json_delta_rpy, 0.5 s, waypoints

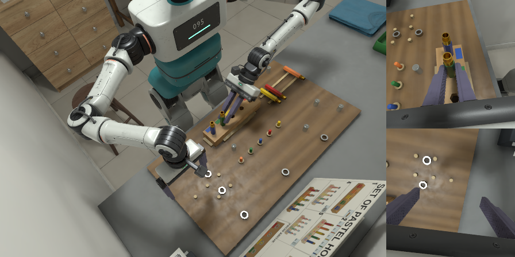R 494 -358 175, 0 0 -100, 6 -100 0, 128. L 357 -83 96, 4 -70 -71, -100 -6 0, 19. Base. Camera 809 -448 970, -48 24 -84, 62 77 -14

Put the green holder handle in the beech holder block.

{"right": {"position": {"x": -0.1, "y": 0.0, "z": 0.0}}, "left": {"position": {"x": -0.1, "y": 0.0, "z": -11.5}, "rotation": {"roll": 0.0, "pitch": 0.0, "yaw": 0.5}, "grip": 0.23}}
